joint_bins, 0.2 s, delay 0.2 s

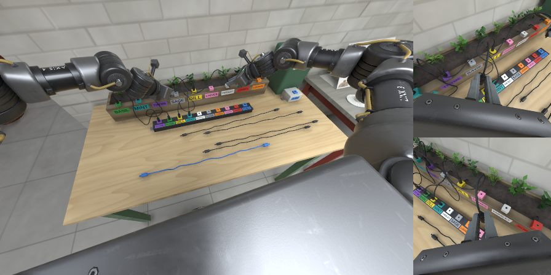R joints 93 55 -104 92 -33 -2 -98, 685 -330 198, 61 39 -69, 65 -75 14, 12. L joints 97 13 -107 87 -36 -19 -70, 686 -23 212, 57 -45 -69, -71 -69 -14, 12. Torso joints 747. Base. Camera 118 -21 630, 53 -17 -83, -31 -95 0

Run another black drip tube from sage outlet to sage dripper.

95 119 132 133 175 101 120 0 109 121 128 97 163 129 114 1 128 128 128 128
